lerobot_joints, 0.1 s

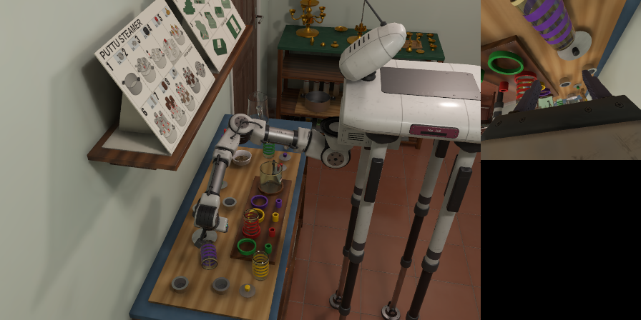R joints -3 106 -112 93 100 -104 0, 647 257 914, 8 -58 -81, 100 2 9, 80. Torso joints 653. Base. Camera 277 1387 2113, 18 -78 -60, -98 -21 -2
{"j1.pos": -2.5, "j2.pos": 105.7, "j3.pos": -111.7, "j4.pos": 92.6, "j5.pos": 100.3, "j6.pos": -103.9, "j7.pos": 0.3, "grip.pos": 73, "t1.pos": 653.3, "forward.pos": 0.0, "left.pos": 0.0, "turn_left.pos": 0.0}

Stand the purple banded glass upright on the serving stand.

{"j1.pos": -8.9, "j2.pos": 105.2, "j3.pos": -115.9, "j4.pos": 88.0, "j5.pos": 98.8, "j6.pos": -106.2, "j7.pos": -7.0, "grip.pos": 73, "t1.pos": 652.9, "forward.pos": -0.2, "left.pos": -0.2, "turn_left.pos": 0.0}
